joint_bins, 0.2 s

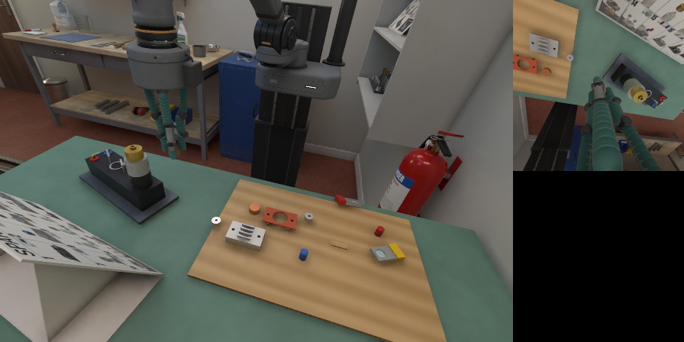R joints 9 7 38 83 -19 69 -93, 620 -143 225, 0 0 -100, 85 -53 0, 23. Torso joints 888. Base. Camera 1008 124 507, -78 -16 -60, -26 96 8

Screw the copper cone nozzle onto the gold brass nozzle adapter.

149 121 129 117 124 140 58 34 128 128 128 128
